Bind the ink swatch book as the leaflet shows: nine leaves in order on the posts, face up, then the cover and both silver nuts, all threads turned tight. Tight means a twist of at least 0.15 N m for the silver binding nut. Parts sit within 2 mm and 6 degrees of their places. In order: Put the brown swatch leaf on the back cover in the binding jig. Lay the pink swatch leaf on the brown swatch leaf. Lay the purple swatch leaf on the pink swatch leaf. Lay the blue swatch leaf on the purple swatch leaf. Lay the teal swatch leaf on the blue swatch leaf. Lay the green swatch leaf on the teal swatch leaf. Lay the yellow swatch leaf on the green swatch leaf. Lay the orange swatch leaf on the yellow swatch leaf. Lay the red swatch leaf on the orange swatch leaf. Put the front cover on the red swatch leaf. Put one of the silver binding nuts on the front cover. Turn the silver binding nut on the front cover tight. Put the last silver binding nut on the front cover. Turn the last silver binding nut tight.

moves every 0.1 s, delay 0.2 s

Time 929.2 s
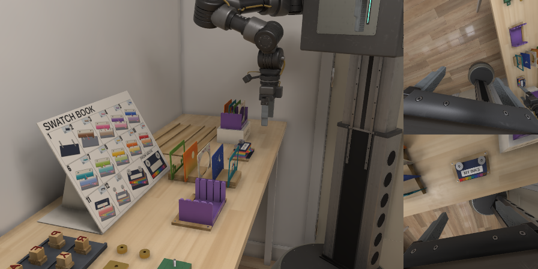C518 R558590564500600500534500594110e506496583 L588509432500600500439500579110e648431448

hold
hold
hold
hold
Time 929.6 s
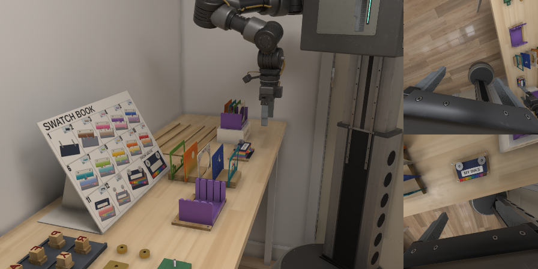C518 R558590564500600500534500594110e506496583 L588509432500600500439500579110e648431448

done
